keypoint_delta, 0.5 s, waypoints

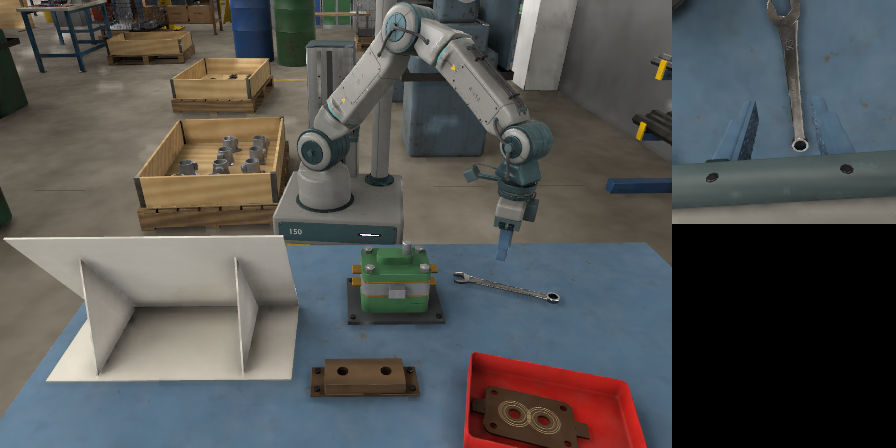R 334 527 794, -1 100 0, 44 1 90, 45. Base. Camera 635, -1 51 86, 100 1 0

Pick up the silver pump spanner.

R515506506504501500500499502 B500500500
